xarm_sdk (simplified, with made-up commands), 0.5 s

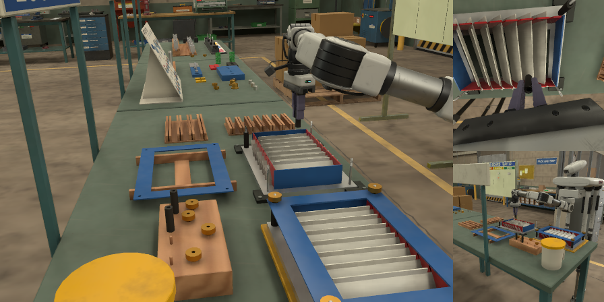R 543 -444 138, 0 1 -100, 16 -99 -1, 15. Base. Camera 897 719 488, -11 -93 -36, -99 13 -3
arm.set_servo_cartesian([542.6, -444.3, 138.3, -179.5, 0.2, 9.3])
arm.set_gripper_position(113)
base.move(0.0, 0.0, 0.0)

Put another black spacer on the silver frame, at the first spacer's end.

arm.set_servo_cartesian([475.9, -529.5, 135.4, -180.1, 0.0, 8.5])
arm.set_gripper_position(4)
base.move(0.0, -0.1, 0.0)
